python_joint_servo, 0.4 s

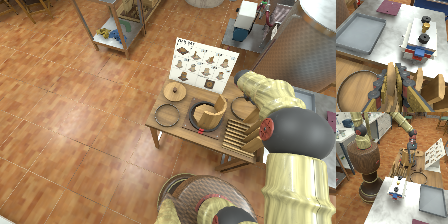R joints -18 -4 76 59 125 -58 111, 635 -9 1029, 28 -64 -71, -87 -49 10, 14. Torso joints 291. Base. Camera 31 227 1761, 37 23 -90, 53 -85 0
arm.servo_j([-0.308, -0.066, 1.334, 1.026, 2.179, -1.014, 1.937])
arm.gripper.move(0.014)
torso.move(0.291)
base.move(0.000, 0.000, 0.000)

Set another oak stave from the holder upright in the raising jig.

arm.servo_j([-0.337, -0.196, 1.384, 1.144, 2.054, -0.810, 1.828])
arm.gripper.move(0.000)
